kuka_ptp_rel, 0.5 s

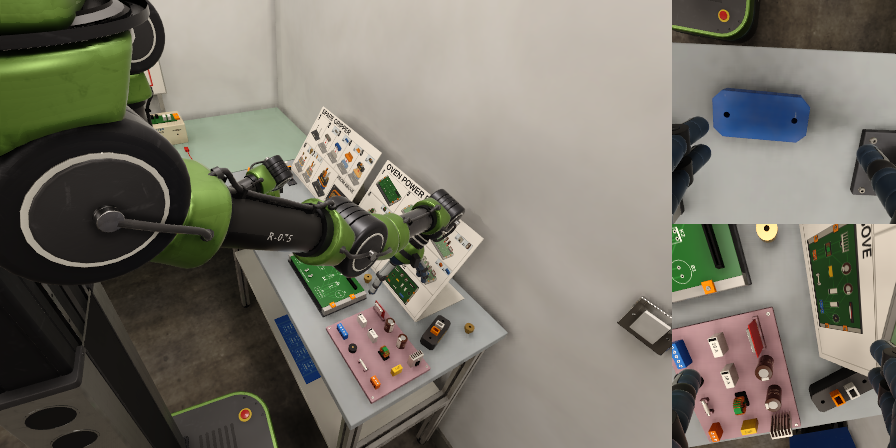R joints -21 47 32 15 -115 23, 593 9 138, 0 0 -100, 100 0 0, 126, tips 0 -75 146, 12 74 147, -12 74 147. L joints 27 -9 101 -37 -78 -109, 362 436 74, -1 -1 -100, -8 100 0, 114, tips 0 66 146, 12 -65 147, -12 -65 146. Torso joints 808. Base. Camera 162 -484 847, 33 69 -64, 92 -38 7

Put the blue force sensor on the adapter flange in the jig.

L: PTP_REL {A1 -1.89, A2 -0.82, A3 -0.46, A4 -0.50, A5 -0.15, A6 2.33}
L: GRIP(113.8)
